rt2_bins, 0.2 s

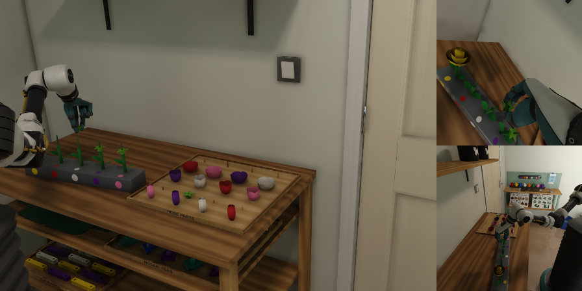R 695 -112 193, 0 0 -100, 100 -6 0, 9, tips 14 33 124, 24 57 125, 6 57 125, -10 41 60, -21 41 54. Base. Camera -790 -647 693, 93 4 -37, 2 -100 -5

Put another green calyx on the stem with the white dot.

0 130 133 121 128 128 128 255 128 128 128 128 128 128 128 128 128 128 128 128 128 128 128 128 128 128
